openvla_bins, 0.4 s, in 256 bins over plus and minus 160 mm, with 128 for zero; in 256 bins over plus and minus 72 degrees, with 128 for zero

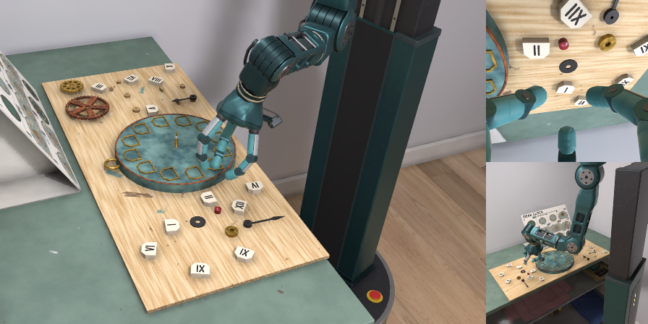R -49 8 1277, -40 90 16, 11 22 -97, 44, tips 0 -31 152, 26 15 152, -26 15 152. Base. Camera 889, 9 -80 -60

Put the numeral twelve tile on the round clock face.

153 153 146 152 117 110 76 128 128 128 128 128 128 128 128 128 128 128 128
